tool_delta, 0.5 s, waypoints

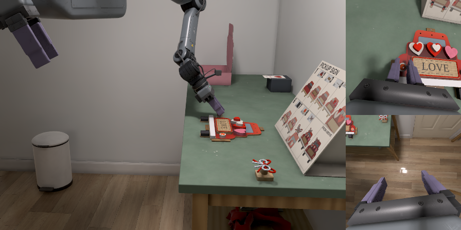R -248 95 687, 43 90 6, 16 -1 -99, 94. L 198 414 1386, 62 78 -10, -15 -1 -99, 22. Camera 456, 0 30 95, 100 0 0

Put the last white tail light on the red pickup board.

R500500500500500500500 L497500504500500500489
